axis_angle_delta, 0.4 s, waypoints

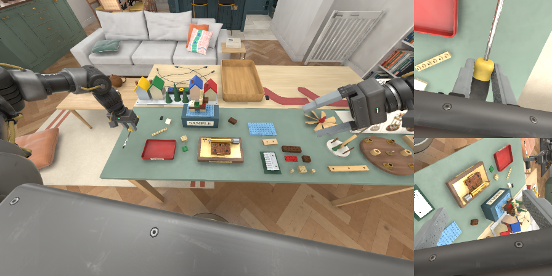R 430 -238 386, 0 71 -70, 0 70 71, 110. L 513 490 103, 2 -1 -100, -9 100 -1, 26. Base. Head 10 54. Camera 122 13 670, 57 10 -81, 17 -98 0

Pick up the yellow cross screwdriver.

right position: 0.0 0.0 0.0
left position: -1.2 -10.8 6.6; rotation: -0.32 -0.34 -0.88 23.8; gripper: 0.0
head: -0.2 0.0
